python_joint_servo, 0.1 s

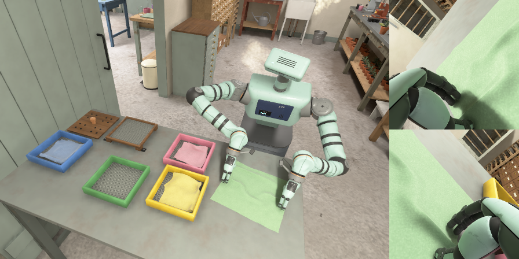R joints 112 61 -97 114 80 -83 122, 585 -144 13, 0 0 -100, 98 -17 0, 32, tips 13 17 105, 18 62 106, 3 61 105. L joints 68 35 -30 99 69 -109 74, 631 108 13, 0 0 -100, -98 18 0, 33, tips 12 -16 105, 18 -61 106, 4 -61 105. Torso joints 113. Base. Camera 1296 -103 858, -74 -23 -63, -33 94 4
right.servo_j([1.953, 1.073, -1.693, 1.982, 1.395, -1.440, 2.121])
right.gripper.move(0.032)
right.move_thumb(0.013, 0.017, 0.105)
right.move_index(0.018, 0.062, 0.106)
right.move_middle(0.003, 0.061, 0.105)
left.servo_j([1.179, 0.619, -0.527, 1.735, 1.212, -1.902, 1.295])
left.gripper.move(0.033)
left.move_thumb(0.012, -0.016, 0.105)
left.move_index(0.018, -0.061, 0.106)
left.move_middle(0.004, -0.061, 0.105)
torso.move(0.113)
base.move(0.000, 0.000, 0.000)

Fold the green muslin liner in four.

right.servo_j([1.947, 1.068, -1.694, 1.973, 1.389, -1.434, 2.117])
right.gripper.move(0.024)
right.move_thumb(0.013, 0.022, 0.105)
right.move_index(0.018, 0.057, 0.106)
right.move_middle(0.003, 0.058, 0.105)
left.servo_j([1.177, 0.617, -0.529, 1.727, 1.204, -1.891, 1.285])
left.gripper.move(0.019)
left.move_thumb(0.012, -0.023, 0.105)
left.move_index(0.018, -0.056, 0.105)
left.move_middle(0.004, -0.055, 0.105)
